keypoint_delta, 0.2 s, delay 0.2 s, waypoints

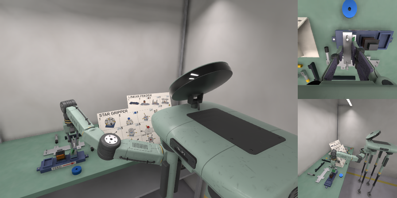R -444 597 838, 0 100 -1, -89 0 -47, 22. Base. Camera 1580, 1 33 94, 100 -3 0

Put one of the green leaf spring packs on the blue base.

R502505500478501490517501511 B501501500
